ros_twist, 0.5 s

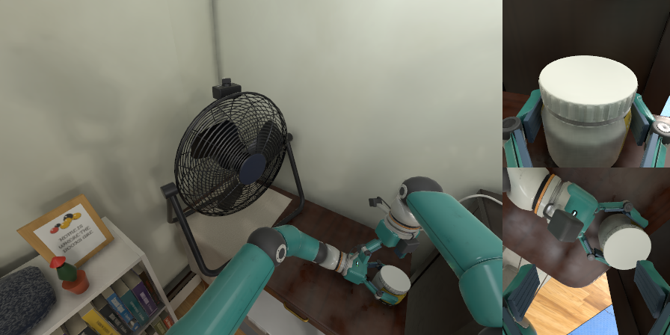R 605 -41 169, 0 1 -100, 70 -71 0, 96. L 636 -109 47, 17 -98 -9, -98 -18 0, 80. Camera 133 52 695, 67 48 -57, 58 -81 0

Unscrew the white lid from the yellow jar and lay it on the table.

right_twist: {linear: {x: 0.000, y: 0.000, z: 0.000}, angular: {x: 0.00, y: 0.00, z: 0.00}}
right_gripper: {position: 0.096}
left_twist: {linear: {x: 0.000, y: 0.000, z: 0.000}, angular: {x: 0.00, y: 0.00, z: 0.00}}
left_gripper: {position: 0.070}
